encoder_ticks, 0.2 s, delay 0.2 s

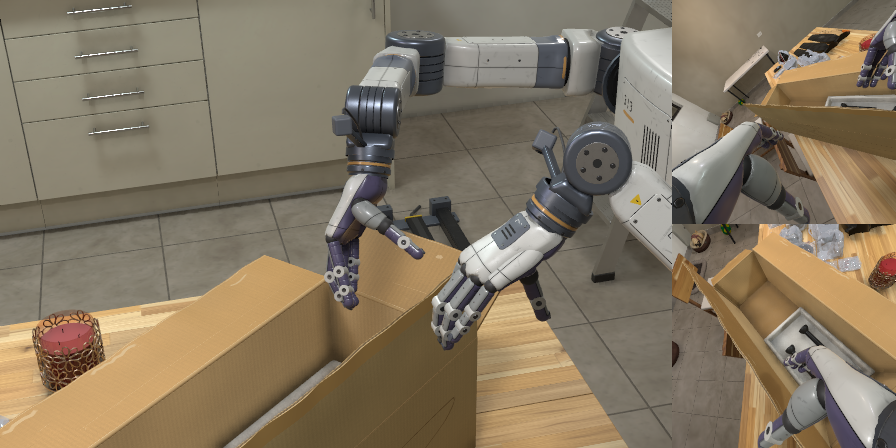R joints 95 9 -82 77 -89 67 -75, 569 164 395, -32 73 -61, 79 -15 -60, 96, tips 15 -12 123, 20 102 125, 4 107 125, -13 107 122, -28 104 102. L joints 67 72 -29 112 76 -98 30, 491 387 460, 0 0 -100, -100 0 0, 96, tips 15 12 123, 21 -106 124, 4 -106 125, -13 -107 122, -28 -104 102. Torso joints 720. Camera 832 1361 1183, -15 -85 -50, -98 20 -5
3127,2150,1118,2926,1035,2813,1195,96,15,-12,123,20,102,125,4,107,125,-13,107,122,-28,104,102,2811,2864,1721,3323,2915,932,2390,96,15,12,123,21,-106,124,4,-106,125,-13,-107,122,-28,-104,102,720

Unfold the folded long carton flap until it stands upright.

3220,2196,1129,2897,1055,2926,1052,96,15,-12,123,21,106,124,4,106,125,-13,107,122,-28,104,102,2811,2864,1721,3323,2915,931,2391,96,15,12,123,21,-106,124,4,-106,125,-13,-107,122,-28,-104,102,720
